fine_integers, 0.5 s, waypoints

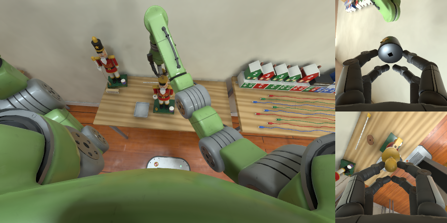R 560 86 423, 0 0 -100, -78 -63 0, 23, tips 18 -20 147, 18 20 147, -18 7 143, -18 -8 143. L 433 235 877, 74 -61 -30, 58 79 -20, 51, tips 18 32 147, 18 -36 146, -18 -11 142, -18 11 142. Base. Camera 95 8 933, 43 3 -90, 8 -100 0
55998,8550,42302,28358,-13473,16,2344,1849,-1960,14677,1842,1983,14655,-1842,700,14304,-1842,-826,14312,43252,23474,87748,4586,18646,-6144,5141,1836,3172,14666,1842,-3569,14640,-1842,-1063,14203,-1842,1111,14239,0,0,0

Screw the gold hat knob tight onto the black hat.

56924,8223,42263,23893,-20321,-16,3599,1850,-2586,14680,1842,2533,14654,-1842,2368,14617,-1842,-2399,14627,43253,23463,87762,4583,18650,-6149,3695,1832,1777,14353,2042,-1569,14240,-1842,-1010,14195,-1842,1101,14243,-6,-2,3
